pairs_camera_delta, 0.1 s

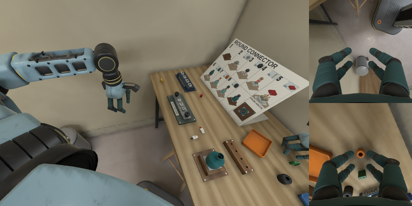R 605 209 517, 0 64 77, 91 32 -27, 29, tips 19 -22 131, 19 22 131, -19 22 131, -19 -22 131. L -144 9 519, 0 64 77, -17 75 -63, 40, tips 18 28 131, 19 -28 131, -19 -28 131, -19 28 131. Base. Camera 1354, 0 -64 -77

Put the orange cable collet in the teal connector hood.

R: position x=+0 y=+0 z=+0 grip=-11 thumb thumb_x=+0 thumb_y=+5 thumb_z=+0 index index_x=+0 index_y=-6 index_z=+0 middle middle_x=+0 middle_y=-5 middle_z=+0 ring ring_x=+0 ring_y=+6 ring_z=+0 | L: position x=+0 y=+0 z=+0 rotation rx=+0.0 ry=+0.1 rz=+0.0 grip=-1 thumb thumb_x=+0 thumb_y=+0 thumb_z=+0 index index_x=+0 index_y=+0 index_z=+0 ring ring_x=+0 ring_y=+0 ring_z=+0 | base forward=+0 left=+0 turn_left=+0.0
